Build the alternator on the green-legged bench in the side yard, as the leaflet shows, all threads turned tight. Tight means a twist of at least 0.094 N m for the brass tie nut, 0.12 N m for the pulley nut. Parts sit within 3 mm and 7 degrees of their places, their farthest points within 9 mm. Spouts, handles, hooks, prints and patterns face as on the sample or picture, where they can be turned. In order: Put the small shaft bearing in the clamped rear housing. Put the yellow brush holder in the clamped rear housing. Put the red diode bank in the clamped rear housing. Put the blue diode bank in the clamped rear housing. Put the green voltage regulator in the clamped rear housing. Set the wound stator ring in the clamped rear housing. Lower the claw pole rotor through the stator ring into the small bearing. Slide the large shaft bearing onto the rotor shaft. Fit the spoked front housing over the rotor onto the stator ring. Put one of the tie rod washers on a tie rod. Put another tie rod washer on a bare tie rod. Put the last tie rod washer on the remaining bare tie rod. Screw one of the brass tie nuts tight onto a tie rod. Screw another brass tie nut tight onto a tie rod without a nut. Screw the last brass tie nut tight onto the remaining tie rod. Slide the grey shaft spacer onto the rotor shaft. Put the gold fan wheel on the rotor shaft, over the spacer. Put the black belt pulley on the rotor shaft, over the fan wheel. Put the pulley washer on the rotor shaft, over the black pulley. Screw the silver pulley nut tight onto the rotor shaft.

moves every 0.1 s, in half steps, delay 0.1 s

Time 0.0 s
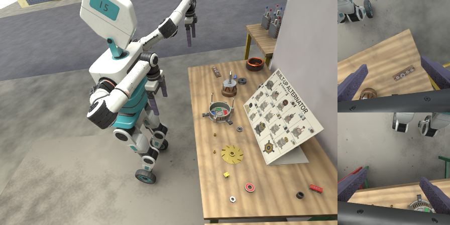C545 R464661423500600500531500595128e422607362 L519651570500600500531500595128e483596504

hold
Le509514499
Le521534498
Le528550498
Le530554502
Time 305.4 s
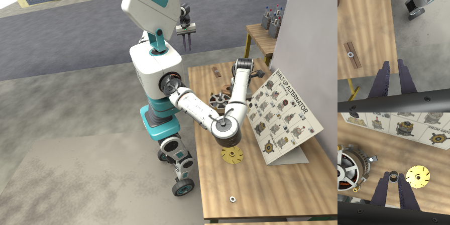C545 R559676408501600499508499400022e527623341 L509663562500600500400500499020e447619597

R466476604
R467476606
R470478607
R472482605e553448594
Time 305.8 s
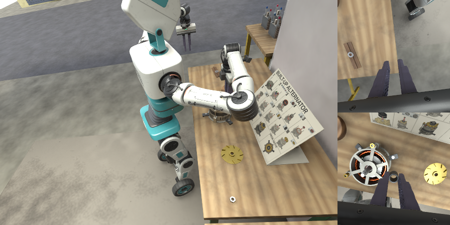C545 R551669433501600499508499400022e543611356 L509663562500600500400500499020e447619597

R477494588e539460580
R486508562
R492512534
hold
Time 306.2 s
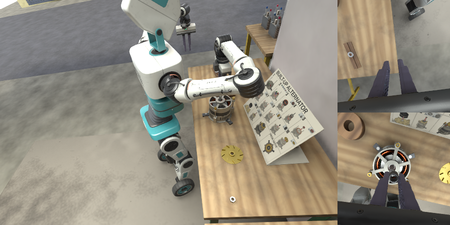C545 R547669449500600499508499400022e552602374 L509663562500600500400500499020e447619597

hold
R499504498
R500508500
R500512500
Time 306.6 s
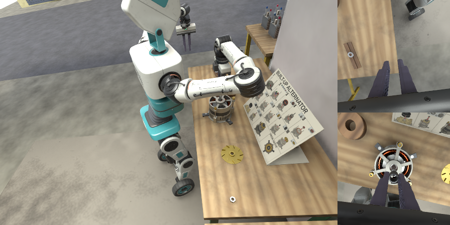C545 R547670450500600500508500400022e553603375 L509663562500600500400500499020e447619597

R500516500
R500524500
R500532500
R500544500
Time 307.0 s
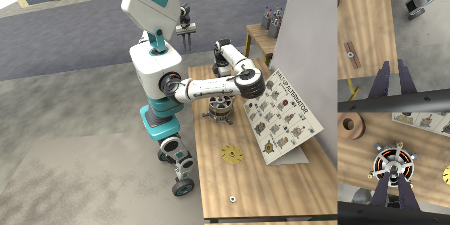C545 R547674450500600500508500400022e553604375 L509663562500600500400500499020e447619597

R500554500
R500556500502500499500
R500550500
R500534500
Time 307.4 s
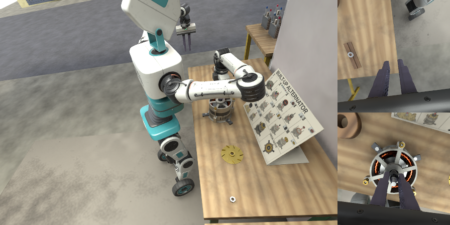C545 R547685450500600500508500400022e555609375 L509663562500600500400500499020e447619597

R500520500e501500502
R501510502e501498504
hold
hold
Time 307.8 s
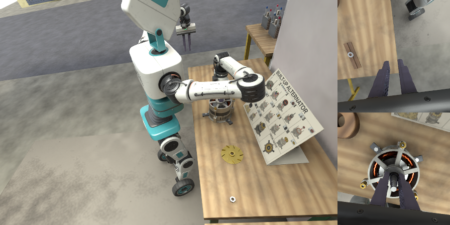C545 R547690450500600500508500400022e556611376 L509663562500600500400500499020e447619597

hold
R500504500500500500510
R500504500500500500508
hold
hold
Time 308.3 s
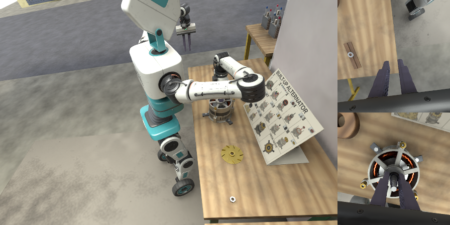C545 R547690450501600500508500400023e556611376 L509663562500600500400500499020e447619597

hold
hold
R500488500
R500464500
R502440499
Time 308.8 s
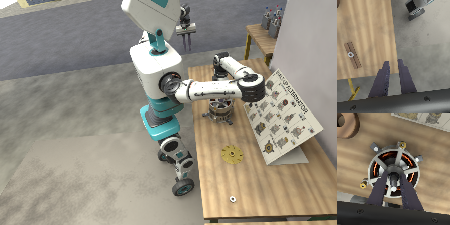C545 R546690450500600500508500400030e556610376 L509663562500600500400500499020e447619597

R500422500
R519430499
R553460500
R579494495499500503514e499504496
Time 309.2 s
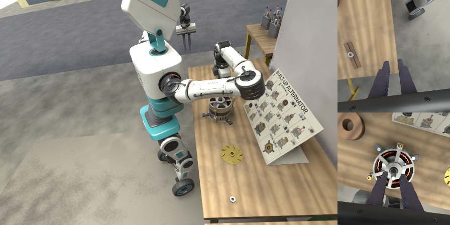C545 R548674450501600501508500400030e553605374 L509663562500600500400500499020e447619597

R587520485
R585534472
R577546460501500497500
R566554451
